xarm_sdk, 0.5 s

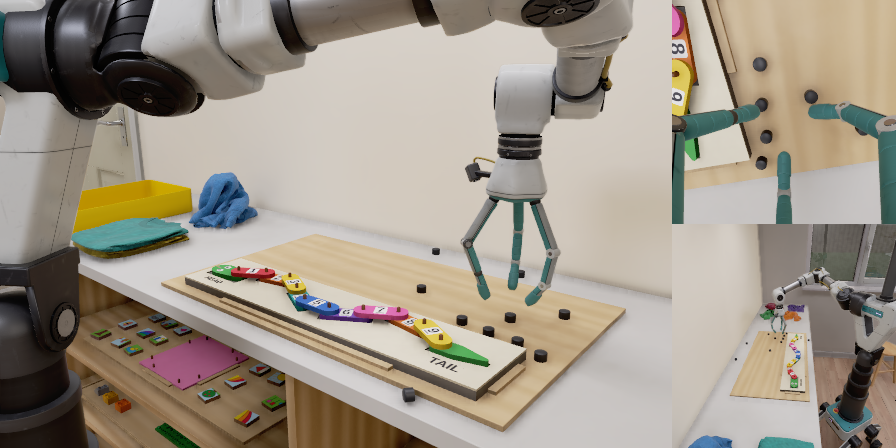R 294 -605 76, -1 1 -100, 28 -96 -1, 58, tips 0 -36 200, 31 18 200, -31 18 199. Base. Camera -555 -499 409, 95 17 -26, 17 -98 -2
arm.set_servo_cartesian([293.8, -605.3, 76.3, -179.2, 0.2, 16.4])
arm.set_gripper_position(284)
arm.move_thumb(0.0, -35.5, 199.6)
arm.move_index(30.9, 18.1, 199.5)
arm.move_middle(-30.6, 17.8, 199.3)
base.move(0.0, 0.0, 0.0)

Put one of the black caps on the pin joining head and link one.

arm.set_servo_cartesian([357.9, -698.0, 47.6, -179.9, -0.1, 6.3])
arm.set_gripper_position(285)
arm.move_thumb(0.0, -34.9, 199.6)
arm.move_index(31.2, 18.4, 199.6)
arm.move_middle(-30.7, 18.0, 199.3)
base.move(-0.1, 0.1, 0.0)
